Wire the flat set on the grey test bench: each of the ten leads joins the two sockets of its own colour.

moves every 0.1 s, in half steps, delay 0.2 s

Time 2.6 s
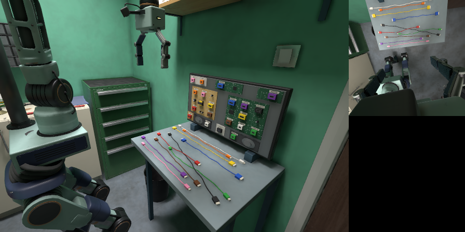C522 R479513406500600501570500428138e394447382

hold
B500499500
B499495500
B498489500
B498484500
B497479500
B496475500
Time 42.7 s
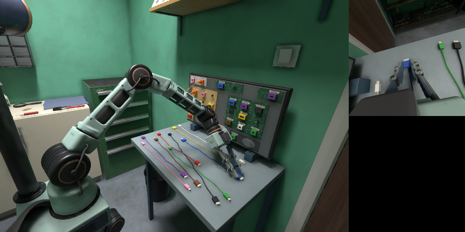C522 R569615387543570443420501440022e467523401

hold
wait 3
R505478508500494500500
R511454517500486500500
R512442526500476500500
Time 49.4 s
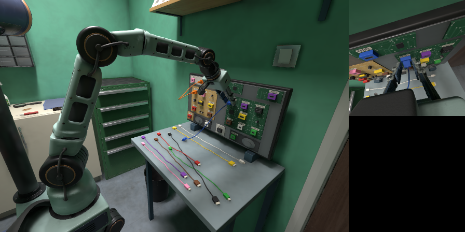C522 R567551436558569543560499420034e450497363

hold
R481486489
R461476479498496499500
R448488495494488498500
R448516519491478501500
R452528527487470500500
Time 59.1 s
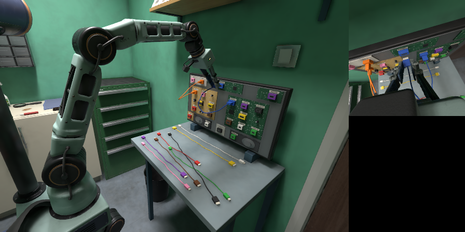C522 R550534449554576536558498418022e446497368

hold
R502500505501500498500
R507500509
R511500511501502498500
R512500509
R512498509503500499500
R512500509
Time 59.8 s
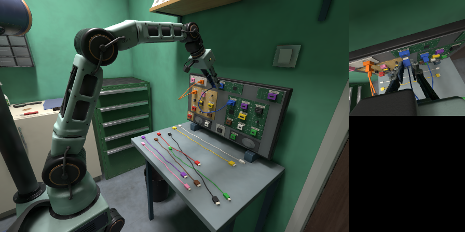C522 R552534451555575536557497418022e448498369

R509500505
hold
hold
R510500508
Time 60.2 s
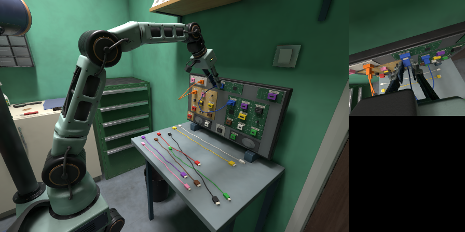C522 R553534452555575537557498418022e449499370

R517500513
R522500517
R525502518
R522502517
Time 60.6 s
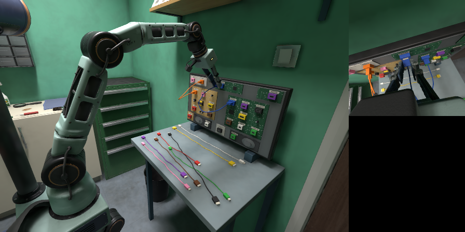C522 R554534452554576536557498418022e451500372

R515502512
R510502508
R505502504
R500500500
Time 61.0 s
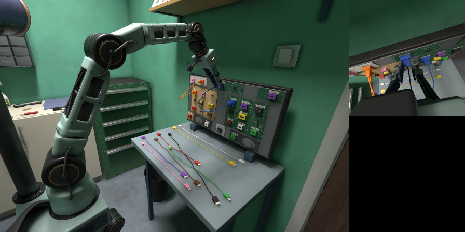C522 R554534453555575536557498418022e452500372

R496500499
R497500497
hold
hold
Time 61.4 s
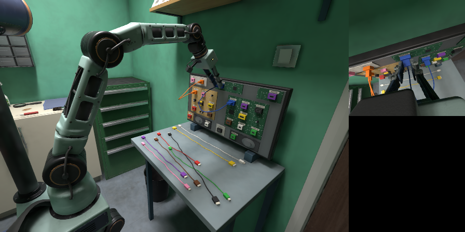C522 R554534453556574537557498418022e450499371

R498500499500500500512
R500500500
hold
hold
R499500502
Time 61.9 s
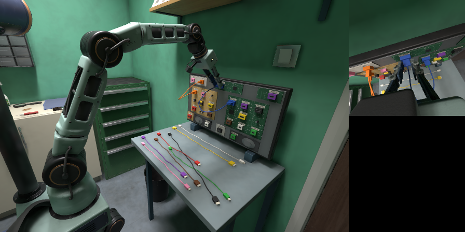C522 R554534452556574537557498418034e450499371

hold
hold
hold
R482482485
R470466467500502500500
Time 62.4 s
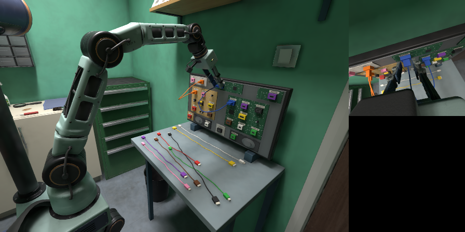C522 R554534453556574537557498418034e450499371

R483466444501512498500
R509484431499526497500
R524498430499534497500
R528504438500536496500
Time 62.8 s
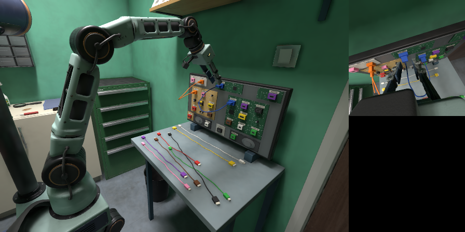C522 R551529444559574533552498414034e443496366

R532510444500538496500
R532514448500538496500
R534516455498536495500
R533518457498536495500
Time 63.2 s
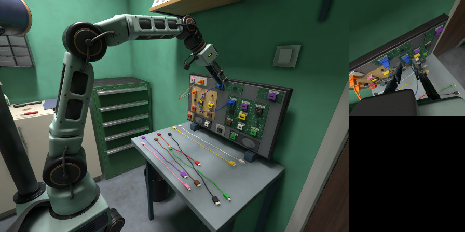C522 R557530430568572516526497404034e442495367

R533520459500538496500
R533522459500538496500
R531522463500536496500
R532522461500536496500
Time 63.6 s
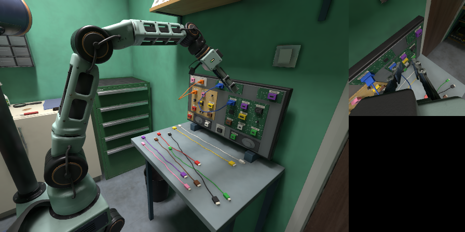C522 R564534421572570496498496400034e446498372

R531524463498536495500
R531528463498538493500e538526529
R529532462500538494500
R528534459500536496500
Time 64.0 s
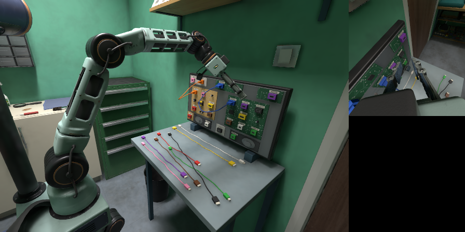C522 R571539412570567476471496404034e453502378

R525536462500536496500
R520544465500536496500
R507552471500536496500
R494560481498536493500
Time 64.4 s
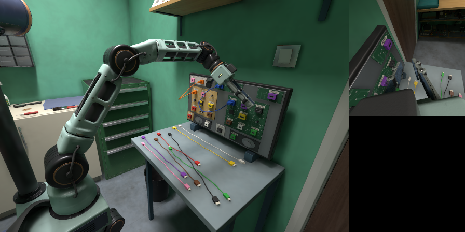C522 R577547404563565457445498416034e462510385

R486570497498538493500
R480576507500534496500
R479588516499522497500
R480594520499512497500
